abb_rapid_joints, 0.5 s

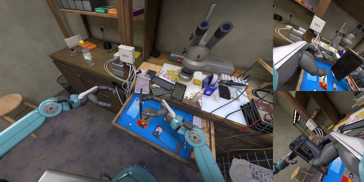R joints 4 13 -19 126 63 -37 39, 428 4 220, -1 100 -6, 100 2 2, 57, tips 15 9 124, 21 80 125, 4 83 125. L joints 0 55 -2 129 90 -30 40, 441 168 230, 1 -94 -33, -100 -1 0, 62, tips 15 -8 124, 21 -85 125, 4 -86 125. Torso joints 197. Base. Camera 194 11 585, 65 9 -75, 14 -99 0
T_ROB_R: MoveAbsJ [4.0,13.3,-18.8,125.8,63.2,-37.3,39.4], vmax, fine, tool0;
T_ROB_R: g_MoveTo 57.3;
T_ROB_R: Set_thumb [14.7,9.2,124.4];
T_ROB_R: Set_index [20.6,80.1,125.2];
T_ROB_R: Set_middle [3.5,82.9,125.4];
T_ROB_L: MoveAbsJ [-0.4,54.9,-1.8,129.4,90.0,-30.3,39.7], vmax, fine, tool0;
T_ROB_L: g_MoveTo 62.0;
T_ROB_L: Set_thumb [14.9,-8.2,124.5];
T_ROB_L: Set_index [21.4,-84.9,125.4];
T_ROB_L: Set_middle [4.2,-85.5,124.9];
Set_torso [196.8];
Set_base [0.0,0.0,0.0];

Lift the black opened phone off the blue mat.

T_ROB_R: MoveAbsJ [2.8,12.5,-19.1,125.0,66.1,-34.4,37.9], vmax, fine, tool0;
T_ROB_R: g_MoveTo 42.6;
T_ROB_R: Set_thumb [17.1,36.0,120.3];
T_ROB_R: Set_index [20.2,65.3,123.1];
T_ROB_R: Set_middle [3.9,71.9,123.4];
T_ROB_L: MoveAbsJ [2.0,35.9,-17.0,126.8,89.0,-21.7,32.3], vmax, fine, tool0;
T_ROB_L: g_MoveTo 62.4;
T_ROB_L: Set_thumb [15.0,-8.0,124.4];
T_ROB_L: Set_middle [4.2,-85.7,124.9];
